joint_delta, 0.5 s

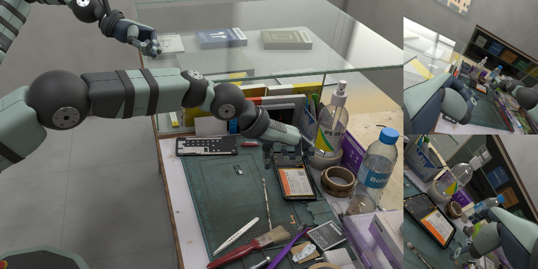R joints 121 -8 15 49 30 -19 -3, 746 -145 106, 21 -11 -97, 96 -18 23, 69, tips 13 -2 104, 20 80 105, 5 80 105, -8 34 55. L joints 142 57 68 123 37 3 40, 502 86 269, 22 -92 -31, -92 -31 24, 0, tips 18 -37 67, 15 -40 104, 5 -37 62, -8 -34 56. Torso joints 525. Camera 446 -674 620, 17 78 -61, 98 -21 0

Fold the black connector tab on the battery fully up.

R573517525611511531514499t500500500i500499500m500500500r500500500 L500499500499500500500500t500500500i499499501m499500500r500500500
